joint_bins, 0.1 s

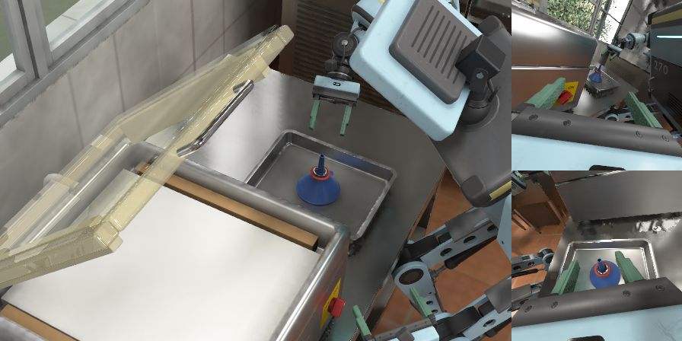R joints 100 121 -96 139 -30 31 -94, 313 -336 750, 44 71 -55, 85 -53 0, 66. L joints 31 45 3 121 127 -72 117, 387 199 775, 0 -100 -8, -99 -1 14, 110. Torso joints 223. Camera 902 958 2039, -21 -67 -72, -96 28 2

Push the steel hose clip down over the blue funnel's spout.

done
